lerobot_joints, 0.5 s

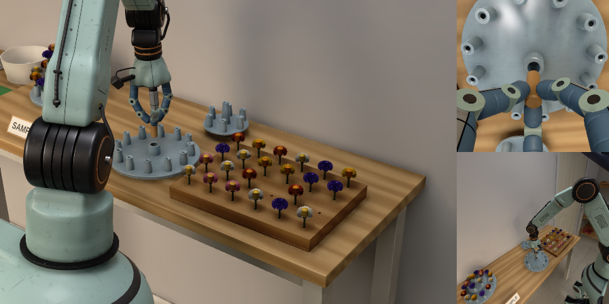R joints -27 19 110 -6 44 -19, 392 199 953, 0 -1 -100, 64 76 -1, 10, tips 0 -12 146, 11 6 146, -13 7 146. Torso joints 268. Base. Camera -748 -852 1713, 70 52 -48, 59 -81 -1
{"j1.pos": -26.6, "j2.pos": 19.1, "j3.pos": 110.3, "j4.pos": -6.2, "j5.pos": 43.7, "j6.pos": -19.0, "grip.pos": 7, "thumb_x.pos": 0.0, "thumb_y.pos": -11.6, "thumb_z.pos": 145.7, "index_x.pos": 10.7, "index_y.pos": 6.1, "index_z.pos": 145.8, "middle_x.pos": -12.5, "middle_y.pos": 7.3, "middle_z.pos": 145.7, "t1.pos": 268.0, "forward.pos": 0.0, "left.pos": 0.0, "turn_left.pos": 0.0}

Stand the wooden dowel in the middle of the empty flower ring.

{"j1.pos": -27.0, "j2.pos": 19.4, "j3.pos": 111.4, "j4.pos": -7.5, "j5.pos": 41.4, "j6.pos": -17.6, "grip.pos": 0, "thumb_x.pos": 0.0, "thumb_y.pos": 4.7, "thumb_z.pos": 136.5, "index_x.pos": -9.9, "index_y.pos": -5.9, "index_z.pos": 131.3, "middle_x.pos": 9.7, "middle_y.pos": -5.2, "middle_z.pos": 131.2, "t1.pos": 268.0, "forward.pos": -0.2, "left.pos": -0.2, "turn_left.pos": 0.0}
